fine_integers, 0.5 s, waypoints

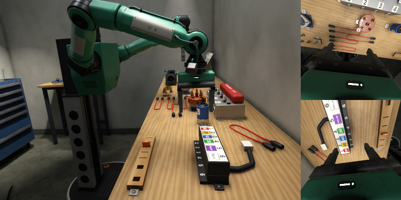R 622 -574 170, 0 0 -100, -100 -1 0, 86. L 589 19 296, 0 0 -100, 0 -100 0, 110. Base. Camera 581 -1219 377, -16 95 -26, 99 15 -7
62230,-57401,17009,22320,-22072,-50,8592,58904,1872,29644,-31393,-5,33,11000,0,0,0

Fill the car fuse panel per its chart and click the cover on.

done
